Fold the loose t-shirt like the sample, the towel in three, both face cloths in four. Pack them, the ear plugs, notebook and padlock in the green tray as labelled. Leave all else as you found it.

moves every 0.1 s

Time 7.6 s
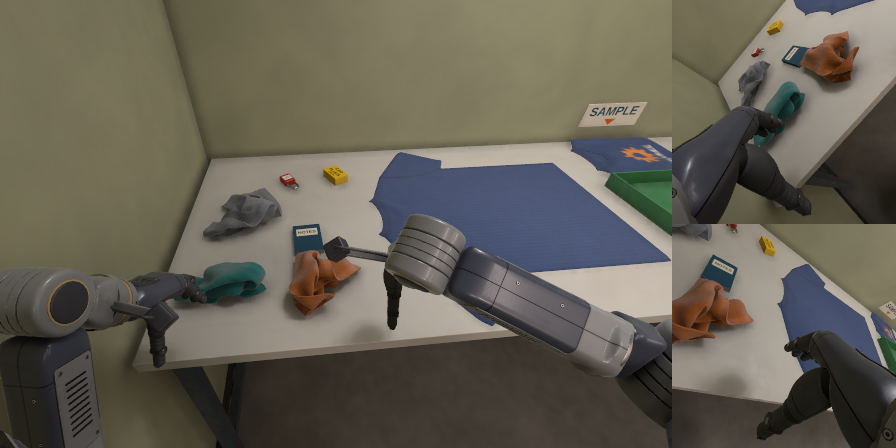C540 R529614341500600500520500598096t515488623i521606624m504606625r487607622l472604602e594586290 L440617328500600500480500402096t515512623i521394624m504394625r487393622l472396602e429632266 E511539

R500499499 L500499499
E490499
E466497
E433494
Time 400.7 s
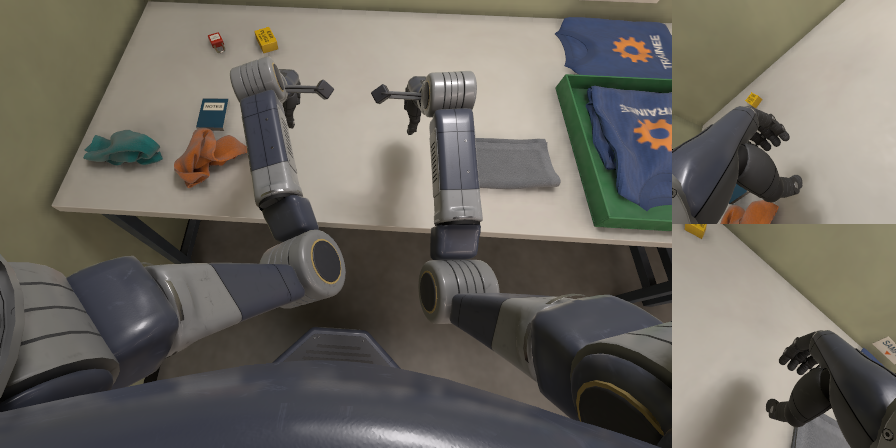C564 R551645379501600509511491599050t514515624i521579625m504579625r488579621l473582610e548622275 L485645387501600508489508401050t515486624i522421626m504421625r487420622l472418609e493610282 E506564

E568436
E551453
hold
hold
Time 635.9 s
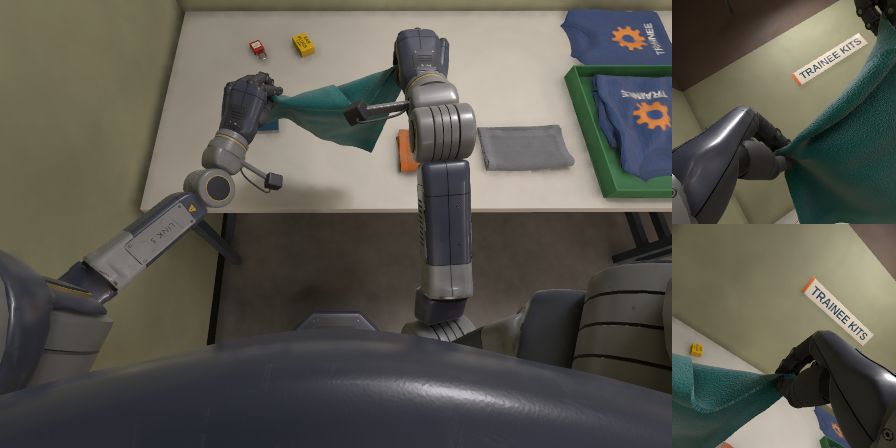C569 R531609365500582558500442582000t516544623i519558626m504557625r488551622l473553609e541627250 L473630370529553580482585451000t514459625i524447627m505447626r487453621l472451610e404613257 E500569

hold
hold
hold
hold
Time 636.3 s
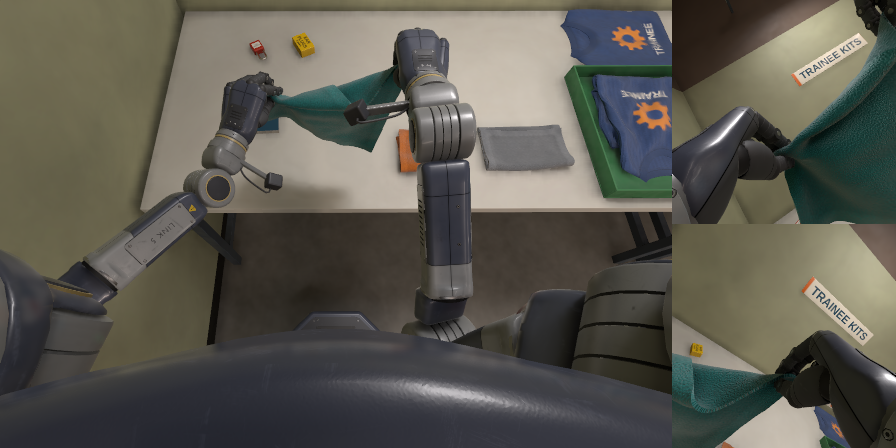C569 R531609365500582558500442582000t516544623i519558626m504557625r488551622l473553609e541627250 L473630370529553580482585451000t514459625i524447627m505447626r487453621l472451610e404613257 E500569

hold
hold
Lt504472487i496518492m500509495r500499501l500499500
Lt503485493i497508496m499503497r500494501l500495500
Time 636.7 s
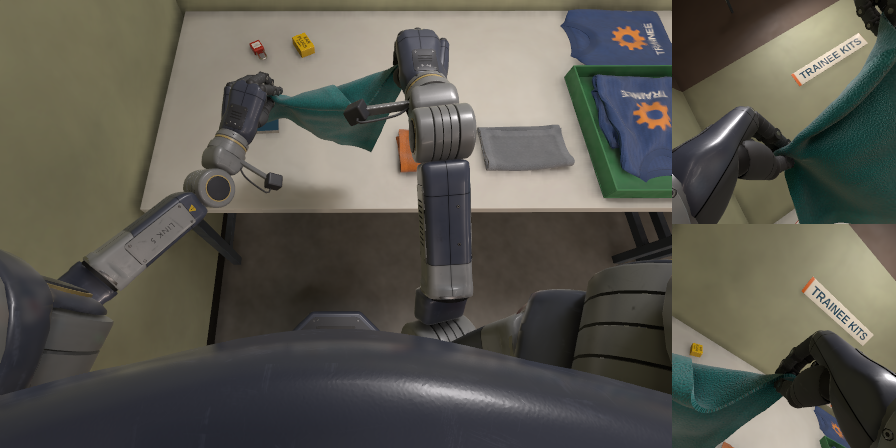C569 R531609365500582558500442582000t516544623i519558626m504557625r488551622l473553609e541627250 L473630370529553580482585451000t513458625i522446627m505447626r487453622l472451609e404613257 E500569

Lt502501499i499498499m499496499r500492500l500490500
Lt503507500i502493500m500495499r501493499l500489500
Lt503508500i500495499m500495500r500492500
Lt502507500i500496499m500497500l500496500
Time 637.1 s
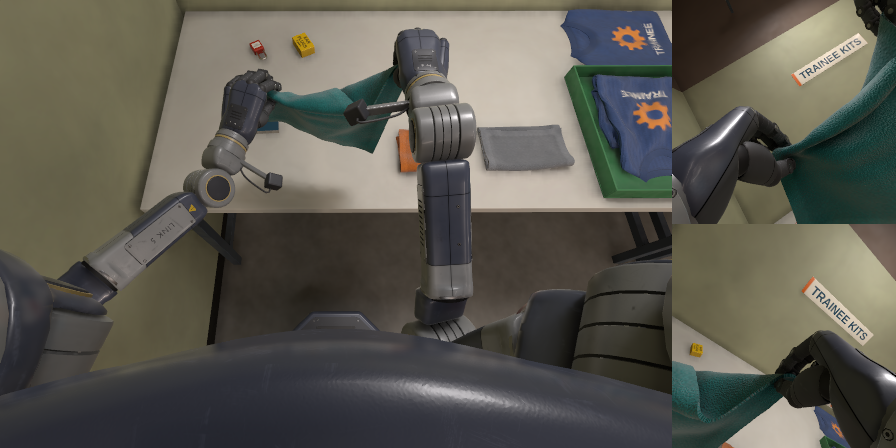C569 R531609365500582558500442582000t516544623i519558626m504557625r488551622l473553609e541627250 L473630370529553580482585451008t515464624i521441626m504441625r488444621l472440609e404613257 E500569

Lt500502500i500500499m500499500
hold
Lt500504500i500496500m500495500r500495500l500495500
Lt500504500
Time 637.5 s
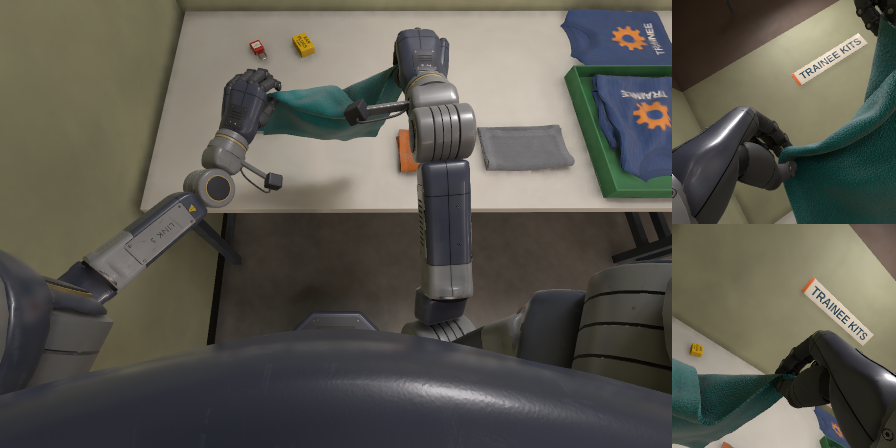C569 R531609365500582558500442582000t516544623i519558626m504557625r488551622l473553609e541627250 L473630370529553580482585451013t515467624i521440625m504439625r487439622l472437609e404612257 E500569

hold
Lm500499500
Lt500505500i500494500m500495500r500495500l500494500
Lr500495500
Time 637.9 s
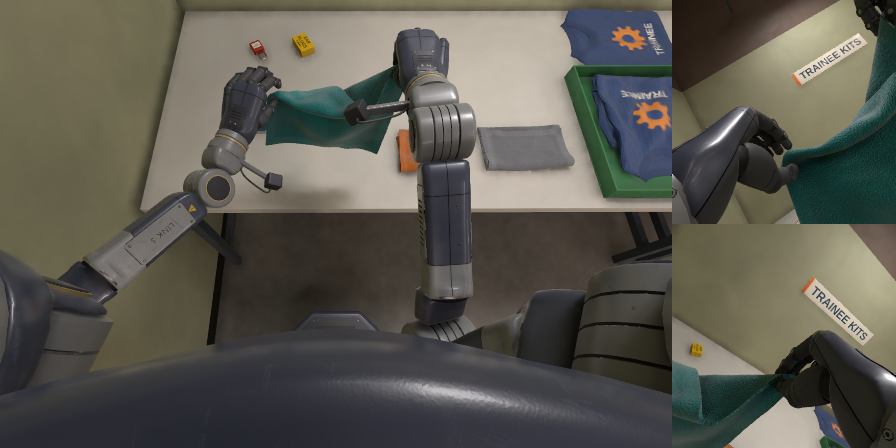C569 R531609365500582558500442582000t516544623i519558626m504557625r488551622l473553609e541627250 L473630370529553580482585451022t515472624i521435625m504434625r487434622l472432610e404612257 E500569

hold
hold
Lt500504500i500497500m500497500r500496500l500497500
Lt500503500
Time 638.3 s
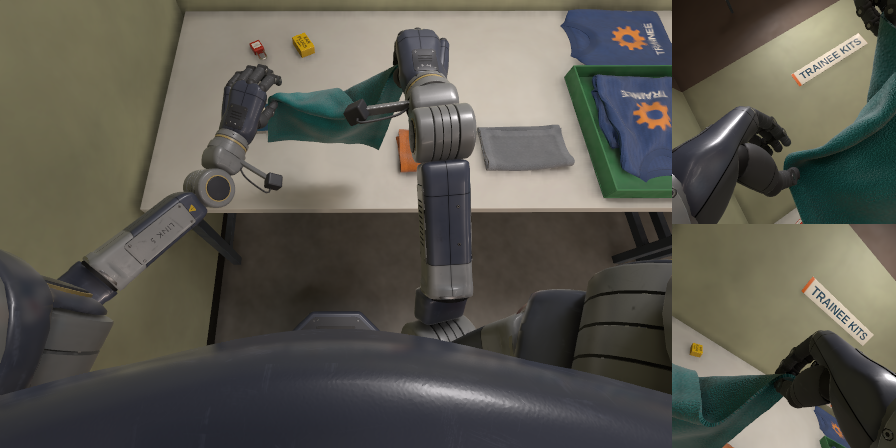C569 R531609365500582558500442582000t516544623i519558626m504557625r488551622l473553609e541627250 L473630370529553580482585451031t515476625i521430625m504430625r487430622l472427610e404612257 E500569

hold
hold
hold
hold
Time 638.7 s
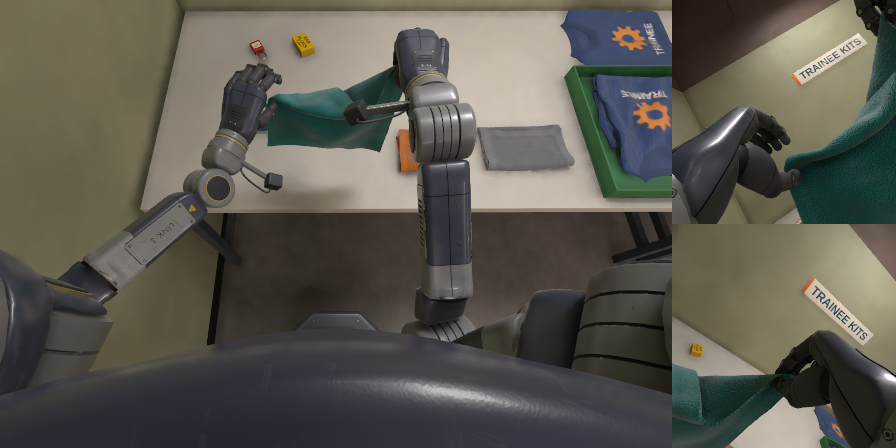C569 R531609365500582558500442582000t516544623i519558626m504557625r488551622l473553609e541627250 L473630370529553580482585451035t515478625i521428625m504428625r487427622l472425609e404612257 E500569

hold
hold
hold
hold
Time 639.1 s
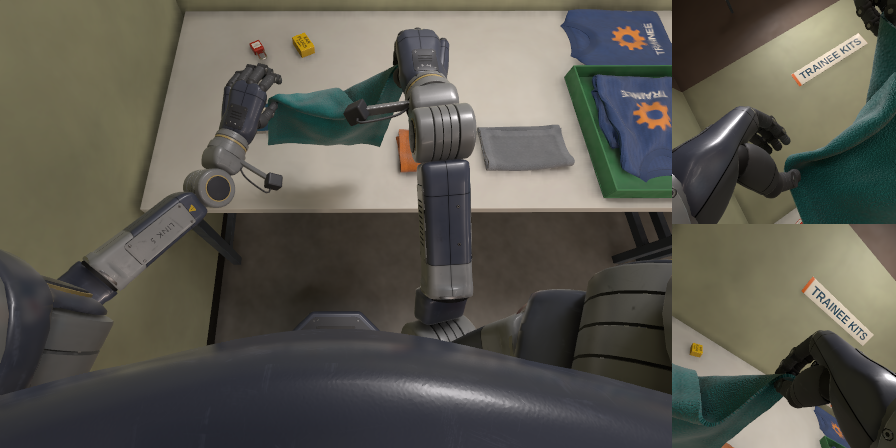C569 R531609365500582558500442582000t516544623i519558626m504557625r488551622l473553609e541627250 L473630370529553580482585451035t515478625i521428625m504428625r487427622l472425609e404612257 E500569

hold
hold
hold
hold
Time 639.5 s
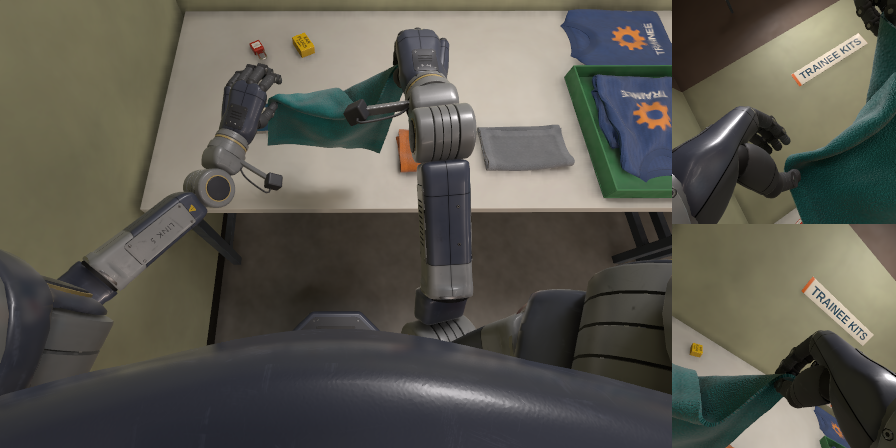C569 R531609365500582558500442582000t516544623i519558626m504557625r488551622l473553609e541627250 L473630370529553580482585451035t515478625i521428625m504428625r487427622l472425609e404612257 E500569

hold
hold
hold
hold
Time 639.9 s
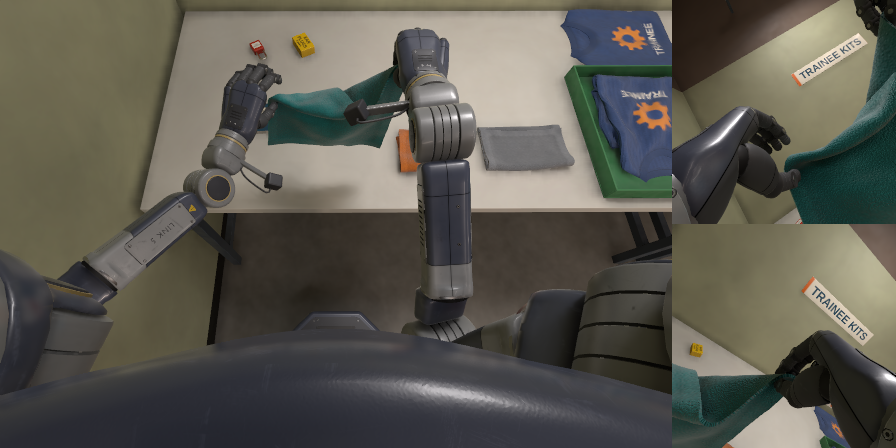C569 R531609365500582558500442582000t516544623i519558626m504557625r488551622l473553609e541627250 L473630370529553580482585451035t515478625i521428625m504428625r487427622l472425609e404612257 E500569

hold
hold
hold
hold
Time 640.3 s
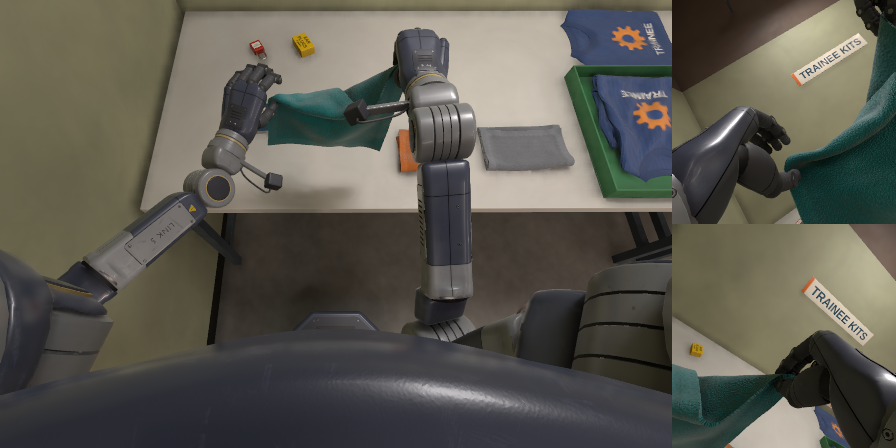C569 R531609365500582558500442582000t516544623i519558626m504557625r488551622l473553609e541627250 L473630370529553580482585451035t515478625i521428625m504428625r487427622l472425609e404612257 E500569

hold
hold
hold
hold
hold
